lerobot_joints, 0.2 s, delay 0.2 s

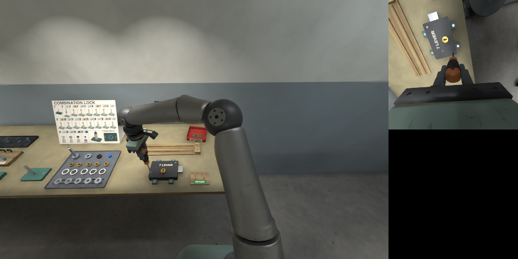R joints -10 46 56 84 -40 71 -11, 459 397 209, 0 -2 -100, -99 14 -1, 31. Torso joints 530. Camera 16 151 750, 76 1 -65, 1 -100 0
{"j1.pos": -10.0, "j2.pos": 46.5, "j3.pos": 55.5, "j4.pos": 84.2, "j5.pos": -40.0, "j6.pos": 71.5, "j7.pos": -11.3, "grip.pos": 28, "t1.pos": 530.2}

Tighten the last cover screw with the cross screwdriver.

{"j1.pos": -15.4, "j2.pos": 42.4, "j3.pos": 44.1, "j4.pos": 83.6, "j5.pos": -30.0, "j6.pos": 68.0, "j7.pos": 37.4, "grip.pos": 20, "t1.pos": 529.4}
